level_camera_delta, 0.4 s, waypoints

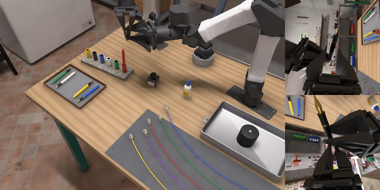R -70 493 728, -1 82 -57, 100 4 3, 11. L -71 508 763, -98 -2 -20, 1 99 -15, 32. Camera 766, -3 75 66, 100 3 0

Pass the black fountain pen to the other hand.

R500500500500500500495 L498500499500500500484
